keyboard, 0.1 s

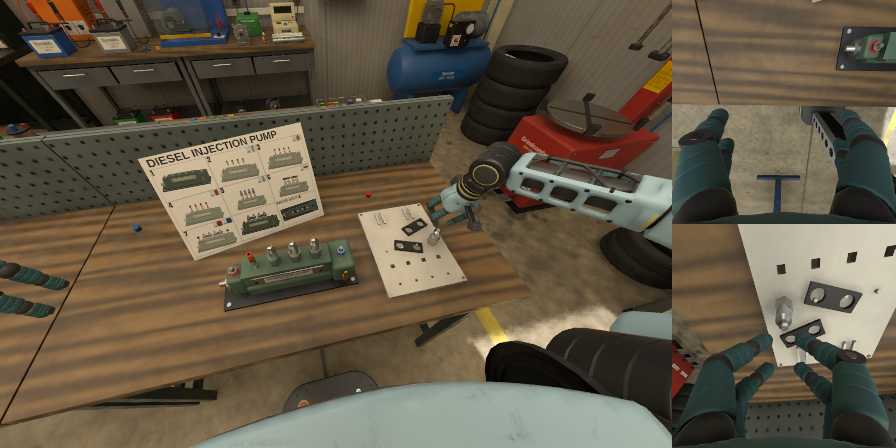R 296 479 406, -2 97 24, -100 0 -8, 22, tips 19 -19 131, 19 19 131, -19 19 131, -19 -19 131. L -445 290 94, 0 100 0, 98 0 22, 112, tips 19 66 131, 19 -66 131, -19 -66 131, -19 66 131. Base. Head -13 52. Camera 596, 0 78 62, 100 0 0

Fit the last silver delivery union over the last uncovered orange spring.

R> a1 f7 s1
